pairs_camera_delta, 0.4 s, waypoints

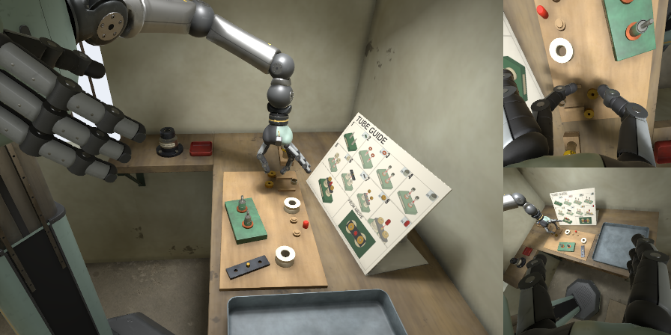R -146 -63 307, 64 27 72, 43 65 -63, 126, tips 0 -75 145, 23 74 147, 0 74 147, -23 74 147. L 76 4 1025, -3 93 36, -99 -7 10, 31, tips 0 26 145, 23 -103 129, 0 -23 147, -23 -103 129. Base. Camera 695, 3 -83 -56

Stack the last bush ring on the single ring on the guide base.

R: position x=-1 y=+0 z=+0 rotation rx=+0.0 ry=+0.0 rz=-0.1 | L: position x=+22 y=-12 z=+17 rotation rx=+4.7 ry=+23.1 rz=+12.8 grip=-1 thumb thumb_x=+0 thumb_y=+0 thumb_z=+0 index index_x=+0 index_y=+0 index_z=+0 middle middle_x=+0 middle_y=+0 middle_z=+0 ring ring_x=+0 ring_y=+0 ring_z=+0 | base forward=+0 left=+0 turn_left=+0.0
